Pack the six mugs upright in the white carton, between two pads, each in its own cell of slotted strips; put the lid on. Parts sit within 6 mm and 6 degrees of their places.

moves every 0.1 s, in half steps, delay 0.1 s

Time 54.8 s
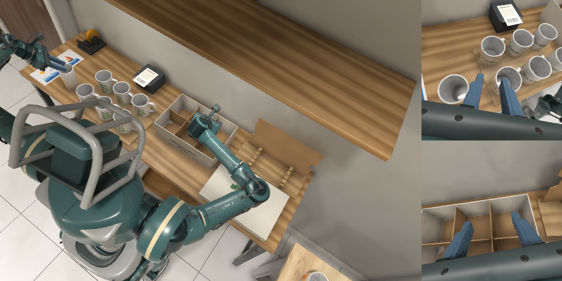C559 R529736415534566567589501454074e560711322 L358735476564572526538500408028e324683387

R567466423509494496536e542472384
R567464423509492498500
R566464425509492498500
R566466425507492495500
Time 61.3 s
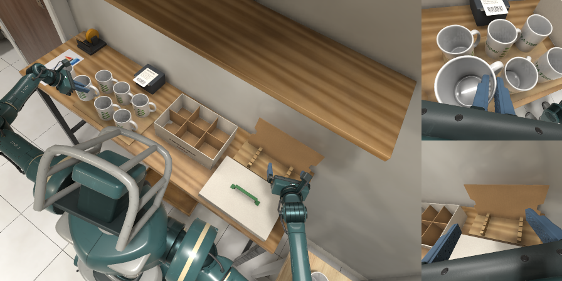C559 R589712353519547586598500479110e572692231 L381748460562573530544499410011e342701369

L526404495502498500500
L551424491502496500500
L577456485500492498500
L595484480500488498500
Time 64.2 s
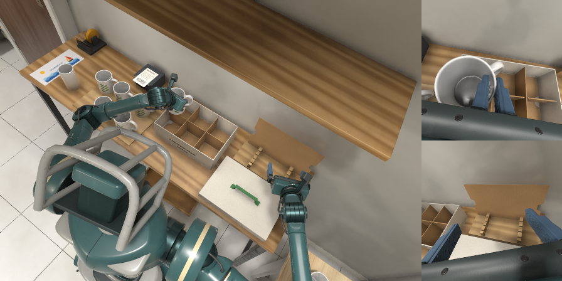C559 R589712353519547586598500479110e572692231 L493730436542572555579500439010e402723400

L522506532502496502500
L533508546500494502500
L536512551502494502500
L525530536502496500500
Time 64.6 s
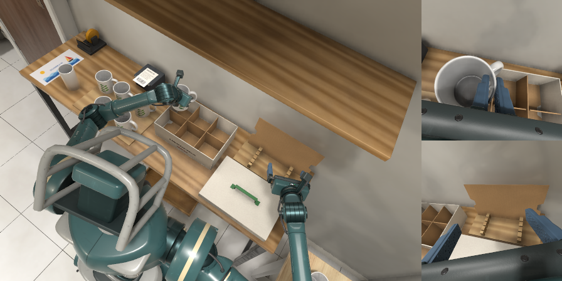C559 R589712353519547586598500479110e572692231 L500732446539573556581501442010e410721401

L510552519502496500500
L499564506
L494566499500500500500
L490564498
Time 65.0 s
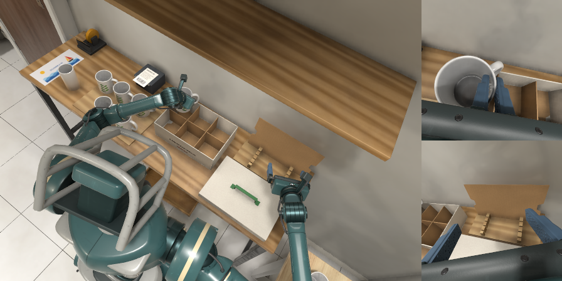C559 R589712353519547586598500479110e572692231 L501744448538573557582501443010e410725399

L490560498
L493564496
L497564497
L498548500
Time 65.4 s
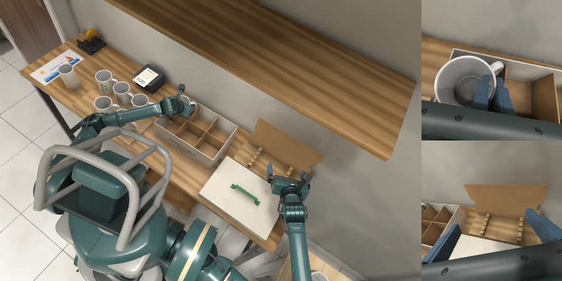C559 R589712353519547586598500479110e572692231 L499760448538573557582501443010e407733396

L500532498
L500524498
L498518498
L498508500
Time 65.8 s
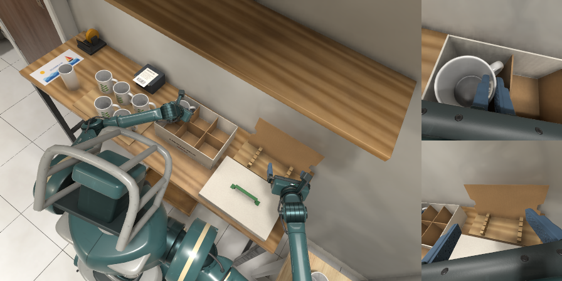C559 R589712353519547586598500479110e572692231 L500766448538573557582501443010e406735395

hold
hold
L500502500500500502510
L500502500500500502506
hold
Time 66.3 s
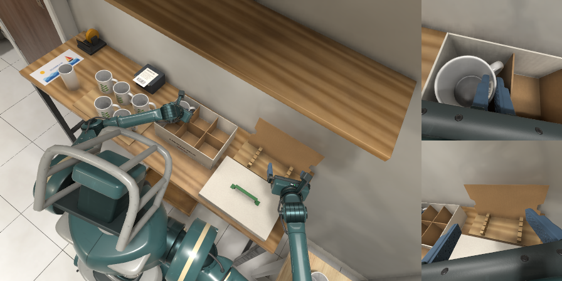C559 R589712353519547586598500479110e572692231 L499766448538573557582501443015e407735394

hold
hold
hold
L500478500
L498452500
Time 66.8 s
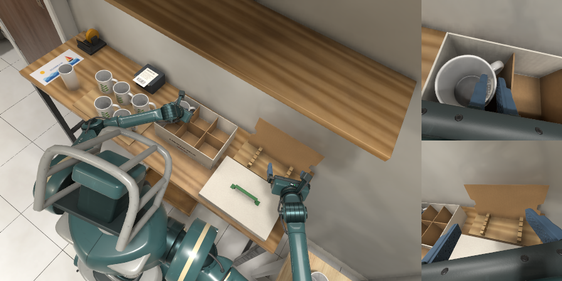C559 R589712353519547586598500479110e572692231 L500766448538573557582501443016e407735394

L491426502500502498500
L480418506
L449432515500506500500
L419460521500510502500
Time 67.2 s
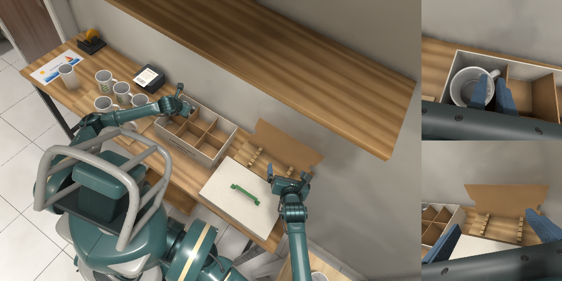C559 R589712353519547586598500479110e572692231 L496750449539573556581501442016e402729398

L404474526500512500500
L402478527500512500500
L400480527500512502500
L402482525498512502500
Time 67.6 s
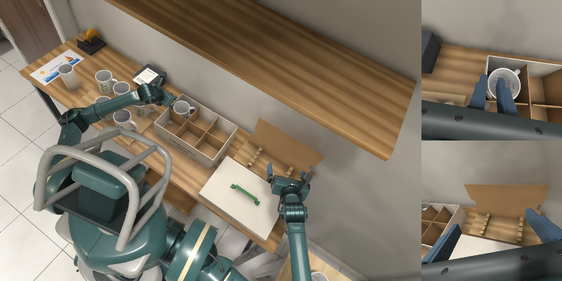C559 R589712353519547586598500479110e572692231 L475744454544573553576501435016e382724395

L402484527498512500500
L402486527500512500500
L400492527500512500500
L398494526500512502500
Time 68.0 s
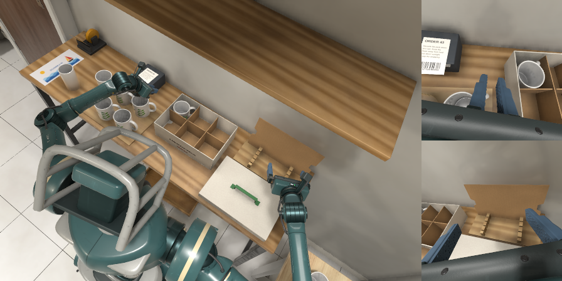C559 R589712353519547586598500479110e572692231 L454741460548573548570501428016e366718389

L400498527500514502500
L402502527498514500511
L400506527498512500500
L398508526500512502500
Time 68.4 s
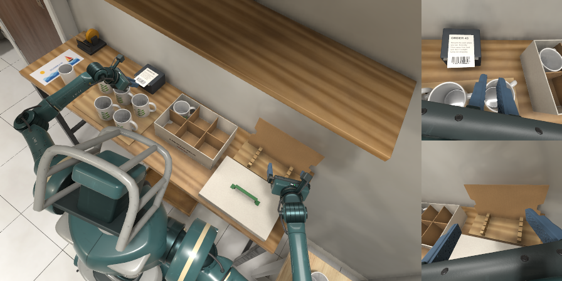C559 R589712353519547586598500479110e572692231 L434741465553573543563500422022e358715384

L398512526500512502500
L400514527500512502500
L402514527500512502500
L400514525500512502500
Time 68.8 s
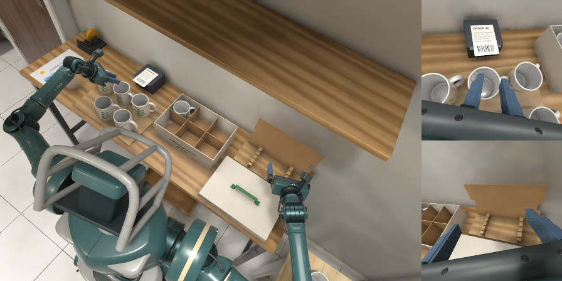C559 R589712353519547586598500479110e572692231 L412743471556574538556500417027e353712381

L402512525500512500500
L413510523500510500500
L434510518500508502500
L457508511500506502500
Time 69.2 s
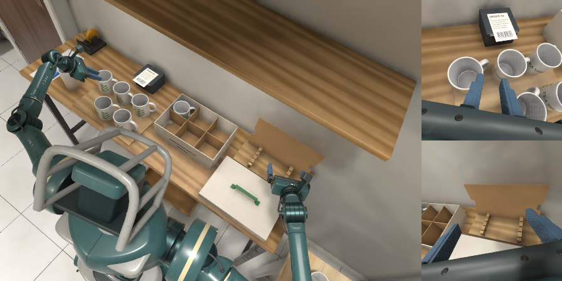C559 R589712353519547586598500479110e572692231 L389746477560573532547500412027e357712385

L478504505
hold
hold
hold
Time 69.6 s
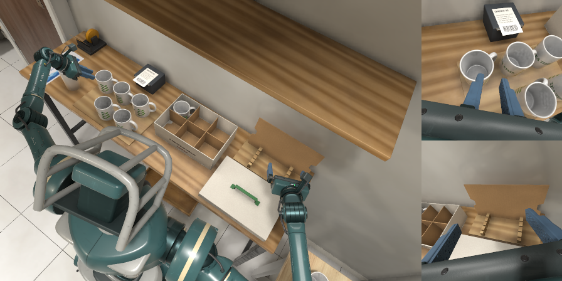C559 R589712353519547586598500479110e572692231 L385747478560574530545500411027e359712386

L511518505500496500500
L524538510500494500500
L538556515500492500500
L543562520500492500500
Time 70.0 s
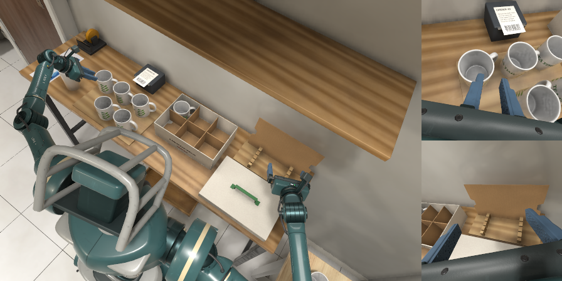C559 R589712353519547586598500479110e572692231 L389752479559574532548500412027e360715386

L541556519500494500500
L533544518
L527536516
L522528513
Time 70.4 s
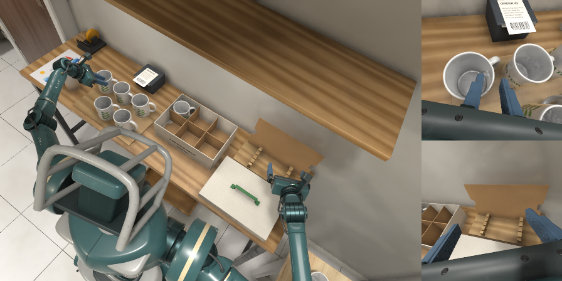C559 R589712353519547586598500479110e572692231 L397764483558574534551499414027e367719389

L513516507
hold
hold
L500500500500500500472
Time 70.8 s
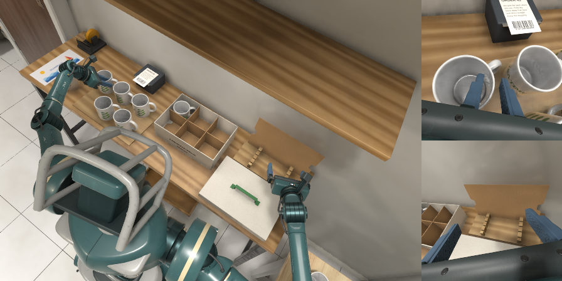C559 R589712353519547586598500479110e572692231 L399766484558574534551500414027e369720390

L500500500
hold
hold
hold
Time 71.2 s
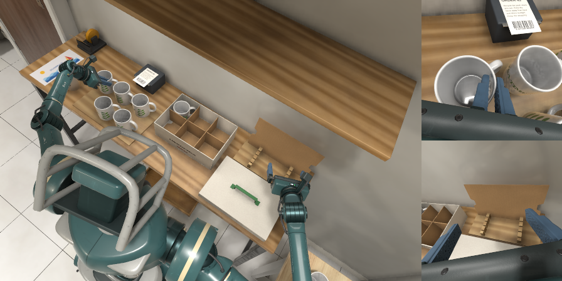C559 R589712353519547586598500479110e572692231 L399766485558574534551500414011e369720390

hold
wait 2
L500476500
L500450500
L500418502
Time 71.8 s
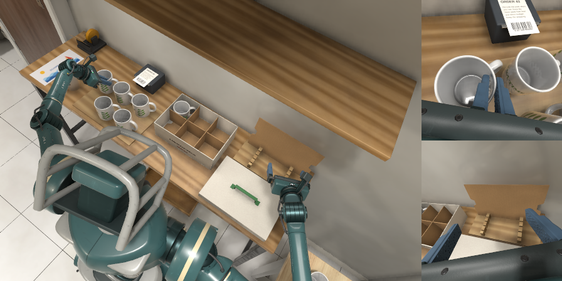C559 R589712353519547586598500479110e572692231 L400763485558574534551499414010e368720390

L500400500502500500500
L500388500
L503392497
L522404484502496500500
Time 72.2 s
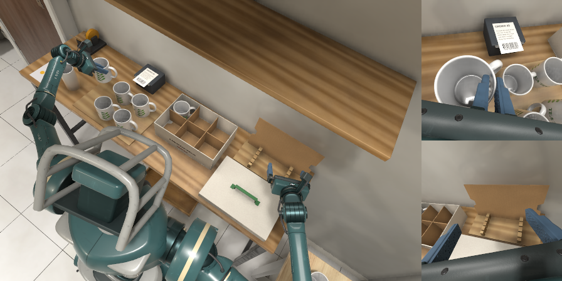C559 R589712353519547586598500479110e572692231 L400739484558574534551500414010e365710391

L548424470502494500500
L570458454502492498500
L583486443500490498500
L590500438500490498500
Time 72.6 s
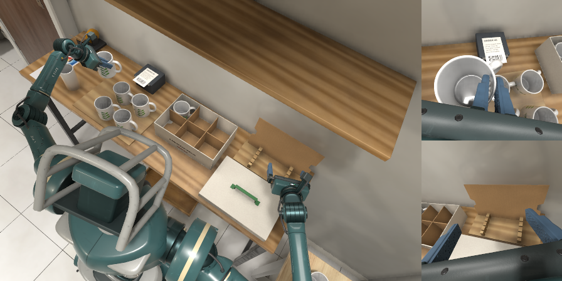C559 R589712353519547586598500479110e572692231 L411729477555574538556500417010e360709387

L592502437500490498500
L590502436500492500500
L588500436500490500500
L590500438500490498500
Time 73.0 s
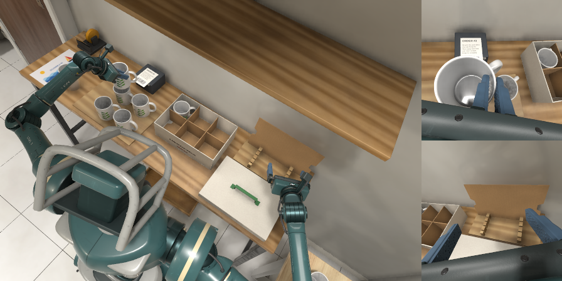C559 R589712353519547586598500479110e572692231 L430730463552574542563501422010e355709384

L589500440500490498500
L588500438500490500500
L588500438500490500500
L588502438500490500500e548514531
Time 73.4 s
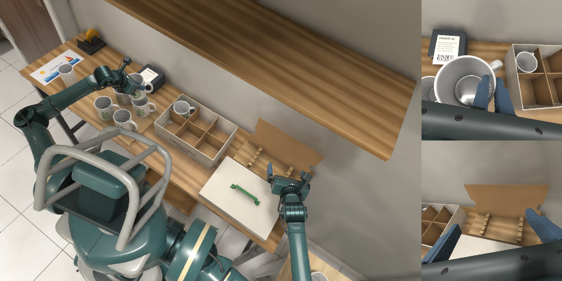C559 R589712353519547586598500479110e572692231 L449730450548574547569501428010e360712387

L590500438500490498500
L588500438500490498500
L585502439500490500500
L583502443500490500500
